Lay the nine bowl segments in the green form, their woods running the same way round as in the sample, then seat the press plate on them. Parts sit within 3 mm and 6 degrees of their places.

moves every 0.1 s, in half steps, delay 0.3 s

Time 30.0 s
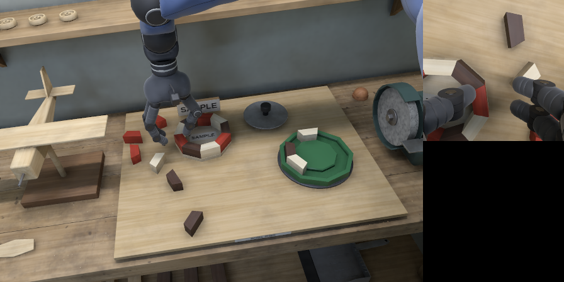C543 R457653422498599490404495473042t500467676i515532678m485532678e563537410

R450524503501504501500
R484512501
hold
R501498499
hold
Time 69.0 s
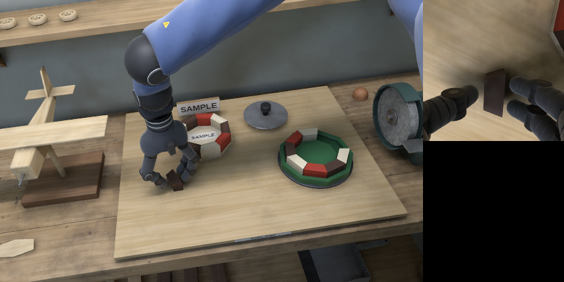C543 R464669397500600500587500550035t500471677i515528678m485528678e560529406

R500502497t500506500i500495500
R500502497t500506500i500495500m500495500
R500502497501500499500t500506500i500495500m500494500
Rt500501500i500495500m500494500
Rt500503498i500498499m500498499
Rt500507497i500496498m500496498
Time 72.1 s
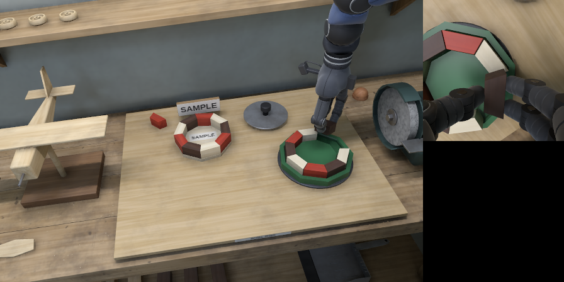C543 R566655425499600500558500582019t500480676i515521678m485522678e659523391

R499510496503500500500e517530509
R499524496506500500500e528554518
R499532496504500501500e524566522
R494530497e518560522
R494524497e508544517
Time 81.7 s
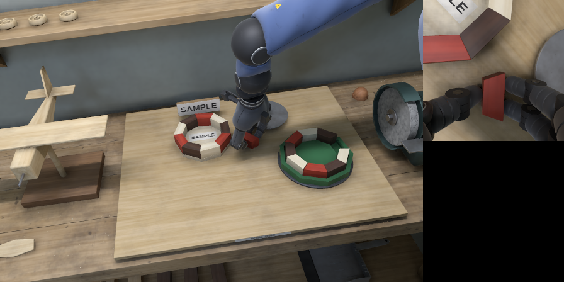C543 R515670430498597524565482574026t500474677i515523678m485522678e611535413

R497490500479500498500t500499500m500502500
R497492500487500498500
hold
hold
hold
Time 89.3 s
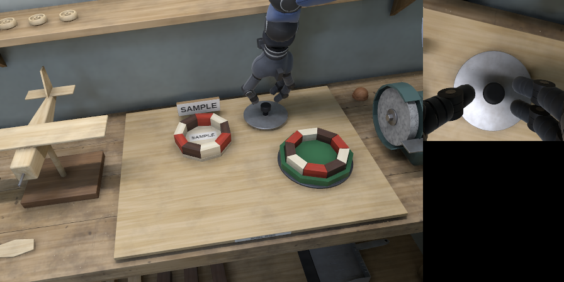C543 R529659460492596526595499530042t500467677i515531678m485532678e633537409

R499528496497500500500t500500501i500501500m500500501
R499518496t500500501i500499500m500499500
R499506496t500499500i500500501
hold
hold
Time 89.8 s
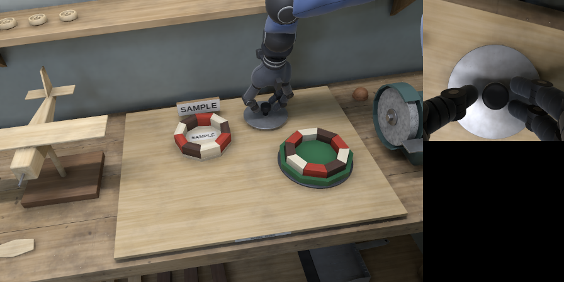C543 R529667459493597523595500530037t500470677i515529678m485529678e632542411

hold
R499500499499500499500t500504500i500495500m500496500
Rt500505500i500494499m500495500
R499500499i500494499m500495500
R500500497t500505500i500494500m500495500
R500502497t500505500m500495500
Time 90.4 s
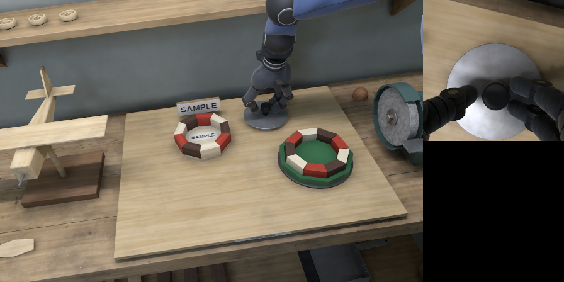C543 R529667459493597523595500530033t500472676i515526679m485527678e631542412

R499502496t500501500i500501500m500495500
Rt500504498i500496498m500497498
Rt500514495i500488496m500490496
Rt500523490i500481493m500484493
Rt500524490i500480493m500483494
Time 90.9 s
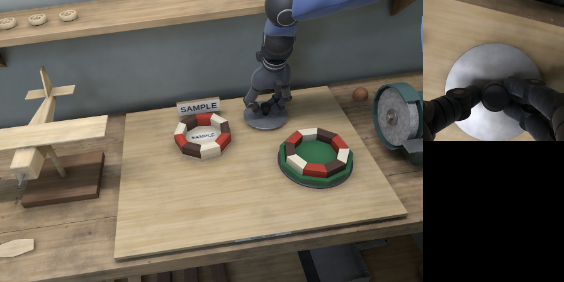C543 R530668459493597523595500530024t500476677i515522678m485521679e632543412

R500498497m500482494
hold
Rm500483494
hold
R500490497
R500476497
R500452494
R502428487e513464482
R513418465e526460475
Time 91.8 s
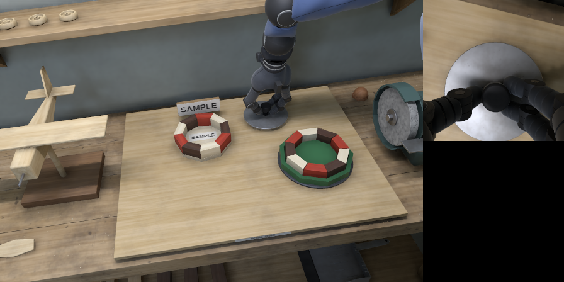C543 R530668459493597523595500530020t500478676i515521678m485519678e632542412

R530430436e546466470
R547454410e561480469
R560478392e571492467
R563494384e571498467
R563498378e570500466
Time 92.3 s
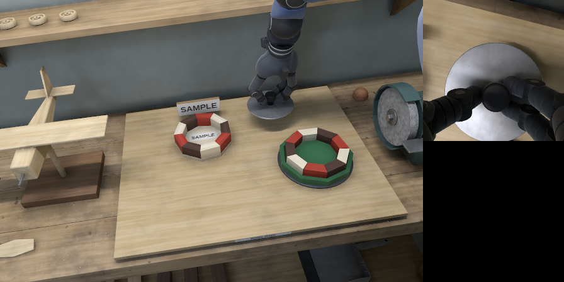C543 R535652450493597523595500530020t500478676i515521678m485519678e642533404

R560498384e566506467
R556502394e557508470
R544506416e541508477
R525506448
R510504473
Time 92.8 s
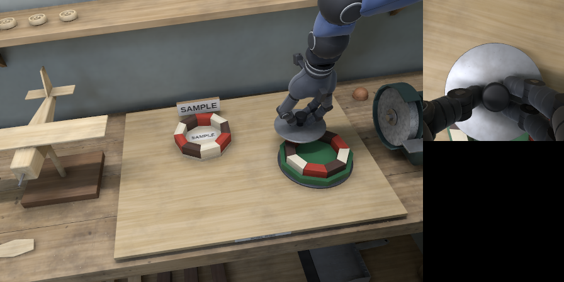C543 R551652420493597524595500530020t500478676i515521678m485519678e660533396

hold
Ri500480492
R499494496499500499500
hold
hold
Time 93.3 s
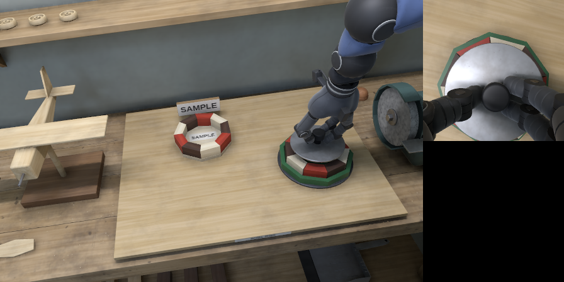C543 R557654411493597523595500530020t500478676i515521678m485519678e663534394

R500498497
R500504497
R500508497
R497508497
R497504497
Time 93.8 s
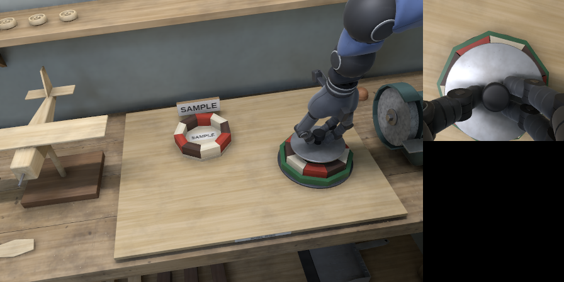C543 R557654411493597522595500530020t500478676i515521678m485519678e663534395

R497500497
hold
hold
R500494497
hold
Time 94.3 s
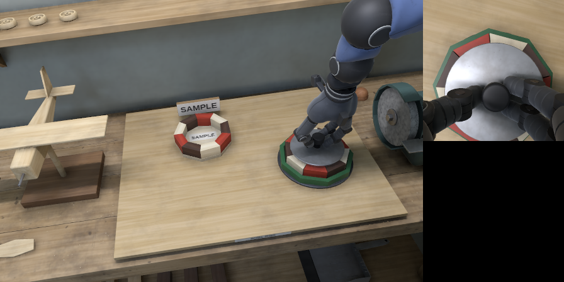C543 R557657411493597522595500530020t500478676i515521678m485519678e662536396

R499498496t500517493i500485494m500487495
R497500497t500506498i500495498m500496498
R499500499t500499500i500501500m500501500
R499500499t500498500i500502500m500502500
R499502499t500497500i500503500m500503500
Rt500496500i500504500m500504500
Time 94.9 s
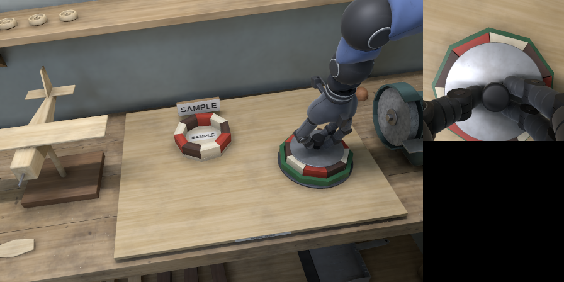C543 R557658411493597523595500530021t500477676i515521678m485520678e662536396

Rt500495500i500505500m500506500
R499488496t500497500
R499472496m500505500e510488487
R499452496m500502500e513476479
R499434496e517470475
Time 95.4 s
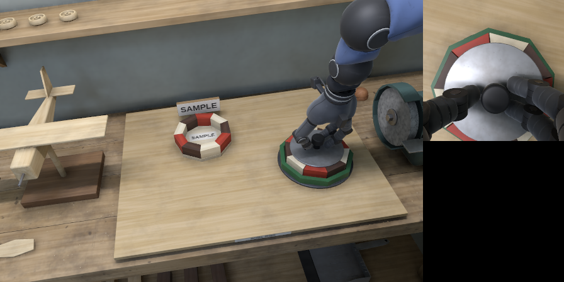C543 R557659411493597522595500530033t500471676i515527678m485526678e662536396

R499420496m500499500e519468471
R500416497e518468469
R499422499e516472471
R497436497e512476478
R497452497
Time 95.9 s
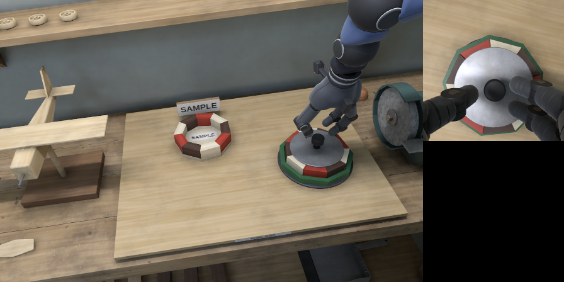C543 R557643411493597523595500530035t500471676i515528678m485529678e665527389

R497466497
R499482499
hold
hold
hold
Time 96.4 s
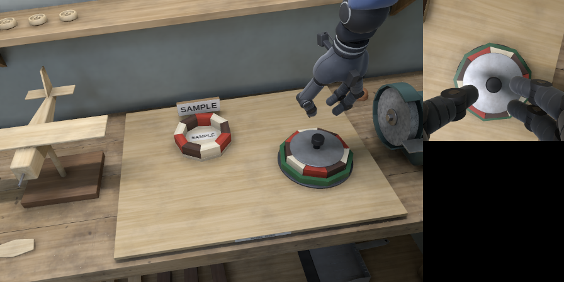C543 R557630411493597523595500530035t500471676i515528678m485528678e667522385

hold
hold
hold
hold
hold
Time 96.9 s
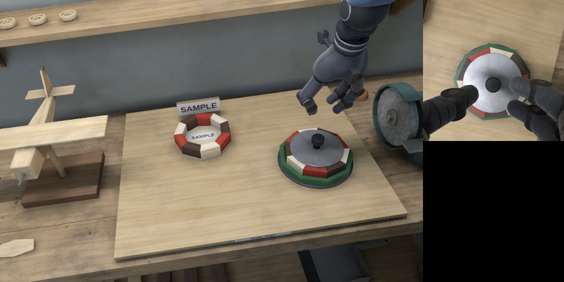C543 R557630411493597522595500530035t500471676i515528678m485528678e667522385

hold
hold
hold
hold
hold
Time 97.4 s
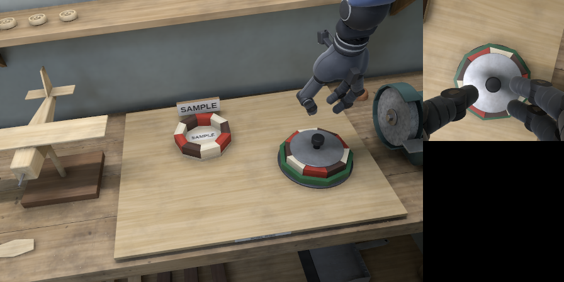C543 R557630411493597522595499530035t500471676i515528678m485528678e667522385

done
